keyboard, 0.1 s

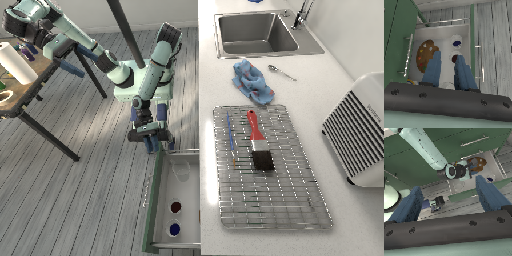R -419 361 596, 74 66 -12, -16 0 -99, 94. L -233 711 429, 18 67 -72, -93 35 9, 27. Camera 1222, -6 79 61, 100 7 0

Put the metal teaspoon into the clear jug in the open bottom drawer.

L> d11 r21 w5 k1 e1 j2
